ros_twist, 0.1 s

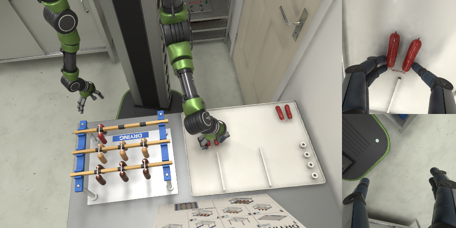R 146 -272 588, 14 -10 -99, 81 -57 17, 126, tips 0 -75 146, 12 74 147, -12 74 147. L 391 425 802, -1 1 -100, -41 91 1, 53, tips 0 36 145, 12 -35 147, -12 -32 147. Base. Camera 845 383 1820, -48 -13 -87, -16 98 -6

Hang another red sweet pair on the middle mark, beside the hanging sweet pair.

right_twist: {linear: {x: 0.000, y: 0.000, z: 0.000}, angular: {x: 0.00, y: 0.00, z: 0.00}}
right_gripper: {position: 0.126}
right_thumb: {thumb_x: 0.000, thumb_y: 0.000, thumb_z: 0.000}
right_index: {index_x: 0.000, index_y: 0.000, index_z: 0.000}
right_middle: {middle_x: 0.000, middle_y: 0.000, middle_z: 0.000}
left_twist: {linear: {x: 0.000, y: 0.001, z: 0.176}, angular: {x: 0.00, y: 0.00, z: 0.00}}
left_gripper: {position: 0.050}
left_thumb: {thumb_x: 0.000, thumb_y: 0.000, thumb_z: 0.000}
left_index: {index_x: 0.000, index_y: 0.000, index_z: 0.000}
left_middle: {middle_x: 0.000, middle_y: 0.000, middle_z: 0.000}
cmd_vel: {linear: {x: 0.000, y: 0.000}, angular: {z: 0.00}}
